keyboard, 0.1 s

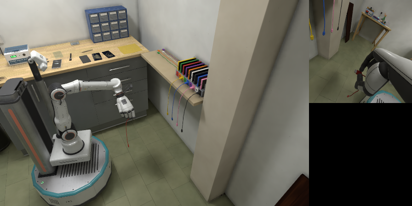R -189 1096 1216, 16 99 2, 43 -5 -90, 2, tips 24 49 154, 26 81 156, 9 64 89, -15 61 80, -31 60 72. Base. Camera 1728, -1 61 79, 100 1 0

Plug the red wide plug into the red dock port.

> r7 x1
